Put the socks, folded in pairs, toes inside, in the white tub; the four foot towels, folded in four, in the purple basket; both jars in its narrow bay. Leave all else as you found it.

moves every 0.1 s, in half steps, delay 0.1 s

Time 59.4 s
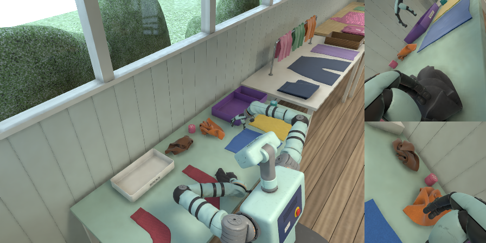C536 R583781612500600500411500545070t512498604i518581605m503581605e654732551 L558807502499598517507517402035t512484605i517437606m504437606e488758455

L503460526492494500500
L505470536491494498500
L508488546493492498500
L506502556496490499500
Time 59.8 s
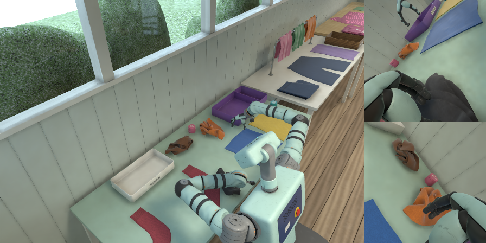C536 R583781612500600500411500545070t512498604i518581605m503581605e654732551 L559800508499599510511510401036t512485605i517436606m504436606e490751459

L509510566496490499500
L508512564498490499500
L508514554500492500500
L506514538500494500500
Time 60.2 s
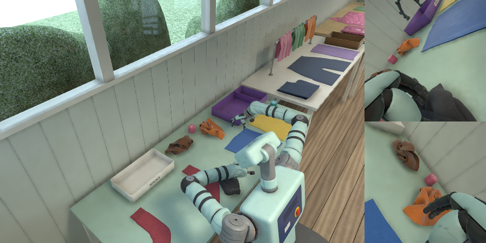C536 R583781612500600500411500545070t512498604i518581605m503581605e654732551 L560801522499600506519506402036t512485605i517436606m504436606e498752464

L504516522500496500500
L501516512500498500500
L500516508499498498500
L501514504
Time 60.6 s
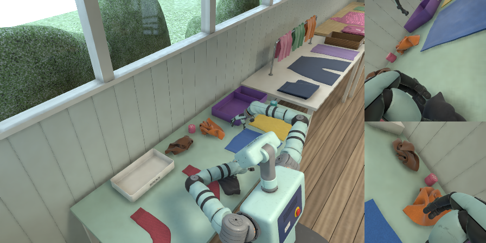C536 R583781612500600500411500545070t512498604i518581605m503581605e654732551 L561805529499600504522504403036t512485605i517436606m504436606e502754466

L500508500500500500500
hold
hold
hold
L502506491500498500500t501501500i500499500m500499500
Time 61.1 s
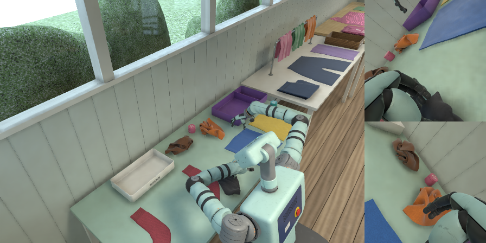C536 R583781612500600500411500545070t512498604i518581605m503581605e654732551 L561806530500600504522504403036t512485605i517436606m504436606e503755466

L502514485500496500500t501502500e500500500
L502518483500496500500i500498500m500498500
L502516483500496500500t500502500
L501514487
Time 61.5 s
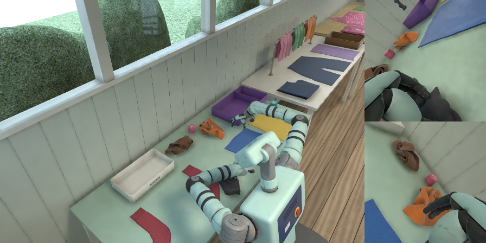C536 R583781612500600500411500545070t512498604i518581605m503581605e654732551 L562809528499600504525504403039t513486605i517435606m504435606e503756466

L501512496
L501512498
L499510498
L499506498m500500499
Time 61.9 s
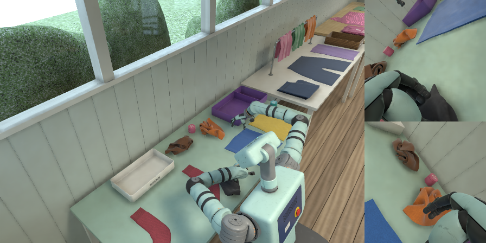C536 R583781612500600500411500545070t512498604i518581605m503581605e654732551 L562812526499600503525504403040t513487605i518434606m504434606e503757466

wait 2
Lt500498500i500502500m500502500
Lt501491499i500507499m500503500
Lt501481496i500513497m500506499
Lt502475494i500516496m500508498
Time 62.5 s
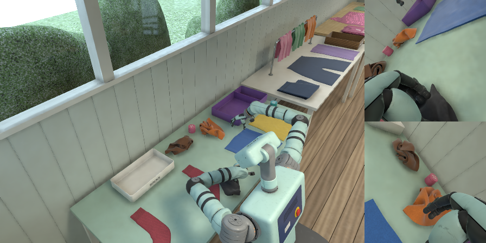C536 R583781612500600500411500545070t512498604i518581605m503581605e654732551 L562812526500600503525503403039t512487605i517435606m504435605e503758466

Li500512497m500508499
Lt501492498i500505499
Lt500501501i500501500
Lt499503501i500500501
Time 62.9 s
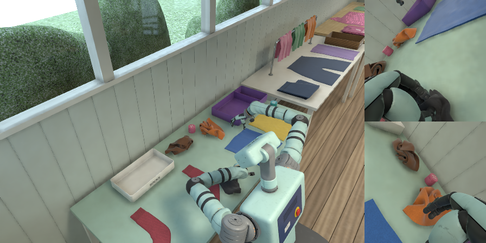C536 R583781612500600500411500545070t512498604i518581605m503581605e654732551 L562813526499600503525503403007t514466601i518449603m504444604e503758466

Lt499507502i500497501m500499500
Lt499511503i500494502m500498501
Lt499512503i500493501m500497501
Lt499511502i500495501
Lt499509502m500498501
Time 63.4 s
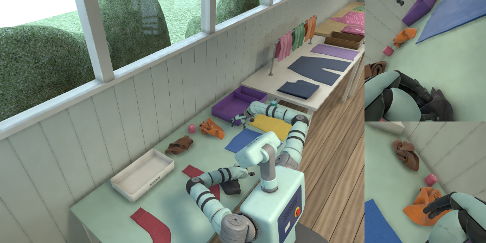C536 R583781612500600500411500545070t512498604i518581605m503581605e654732551 L562812527499600503526503403021t513475604i518443605m504442605e503758466

Lt500499500i500501500m499500500
L499504496t501490498i500506499m500503499
Lt502482495i500511497m500506498
L499504498t502480493i500512496m500507498
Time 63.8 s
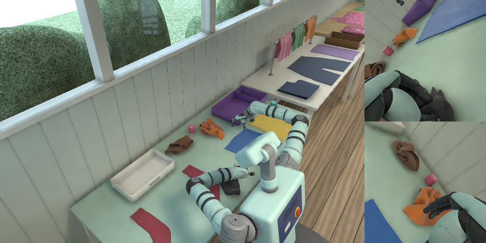C536 R583781612500600500411500545070t512498604i518581605m503581605e654732551 L562812526499600503526503403017t513474603i518445605m503442605e503758466

Lt501487496i500507498m500505499
Lt500497500i500502500m500502500
hold
Lt499499500
Lt499498500m500502500
Lt500497499i499504499
Lt500494498i499506499m500503500
Lt501484493i499512496m500507498
Lt503476486i499519492m501511496
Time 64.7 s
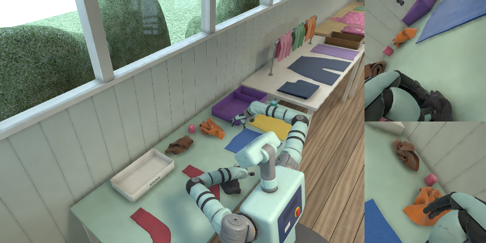C536 R583781612500600500411500545070t512498604i518581605m503581605e654732551 L562813526499600503526504403004t514465602i517450604m503447604e503758466

Lt505469480i499523488m501513494
Lt504470480
Lt503470480i494523488m500511495
Li496524487
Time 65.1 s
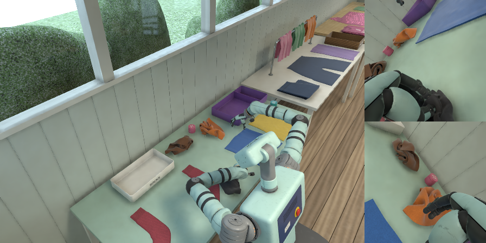C536 R583781612500600500411500545070t512498604i518581605m503581605e654732551 L562813526499600504526504403000t515462601i520450604m504451603e503758466

Lt504470480i497525487m500511495
Li497526486
Lt505470479m501512494
Lt505470479i498527486
Lm502512495
hold
Lt505469479
L501500502i498527485m502512494
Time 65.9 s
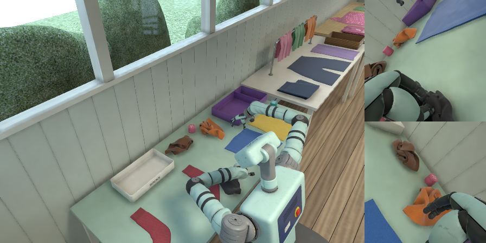C536 R583781612500600500411500545070t512498604i518581605m503581605e654732551 L562813526499600504525504403000t513461601i518450605m502452604e503758466

L501488527504502501500
L501472551507504502500i498528485
L501460558509506502500
L498456554511506501500t505468478
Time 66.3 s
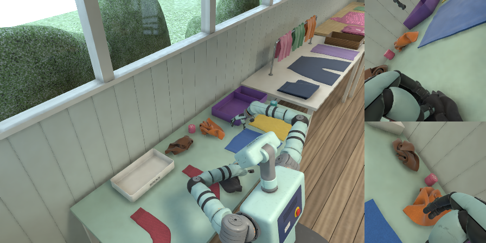C536 R583781612500600500411500545070t512498604i518581605m503581605e654732551 L562810533499600506524506403000t514461602i519450605m504452604e505757467

L494454547511504501500
L489452538511502503500m500513493
L487450530513500503500
L484448525513500503500
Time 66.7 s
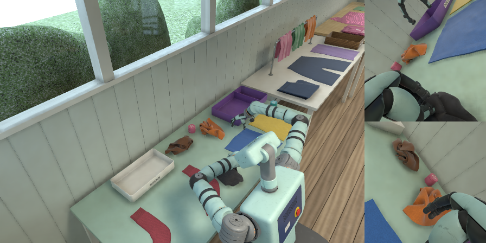C536 R583781612500600500411500545070t512498604i518581605m503581605e654732551 L560799544497599513521513403000t514461602i518450606m504452604e508753469

L484444519515500502500e491472498
L486442516515500502500e491470498
L486440516516500504500e493472498
L486438516518498504500
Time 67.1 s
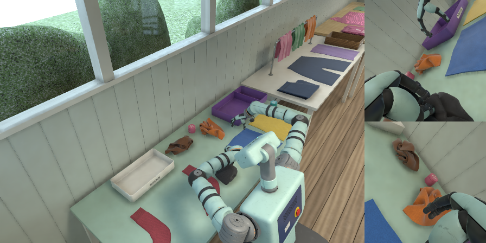C536 R583781612500600500411500545070t512498604i518581605m503581605e654732551 L557787550496597523520523405000t514461602i518450606m503452604e506747469

L483436515518498504500
L483438513518498504500
L483440515516498504500
L481440515516498504500
